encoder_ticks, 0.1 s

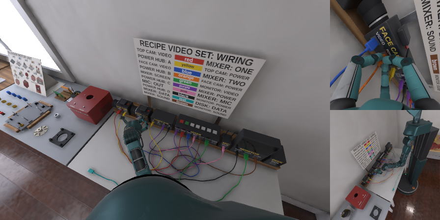R joints -7 7 107 -1 -64 88, 588 -32 78, 68 -57 -47, -38 -81 44, 5, tips 0 -15 151, 2 1 146, -13 8 151. Torso joints 693. Base. Head -18 50. Camera 103 -23 734, 62 -20 -76, -30 -95 0
1965,2124,3269,2042,1320,3049,5,0,-15,151,2,1,146,-13,8,151,693,0,0,2048,1847,2615

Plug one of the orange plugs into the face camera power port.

1961,2122,3272,2038,1319,3053,4,0,-14,151,2,2,146,-13,7,151,693,0,0,2048,1847,2615
